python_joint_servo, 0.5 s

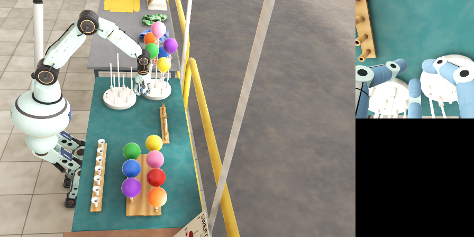R joints 8 25 98 6 49 -155, 487 -55 192, -1 6 -100, -80 60 4, 24, tips 0 -20 146, 17 10 147, -17 10 146. Torso joints 252. Base. Camera 143 -1703 1435, 26 72 -65, 96 -27 8
arm.servo_j([0.140, 0.441, 1.703, 0.106, 0.861, -2.704])
arm.gripper.move(0.024)
arm.move_thumb(0.000, -0.020, 0.146)
arm.move_index(0.017, 0.010, 0.147)
arm.move_middle(-0.017, 0.010, 0.146)
torso.move(0.252)
base.move(0.000, 0.000, 0.000)

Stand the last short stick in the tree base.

arm.servo_j([0.299, 0.643, 1.337, 0.078, 1.024, -2.739])
arm.move_thumb(0.000, -0.021, 0.146)
arm.move_index(0.018, 0.011, 0.147)
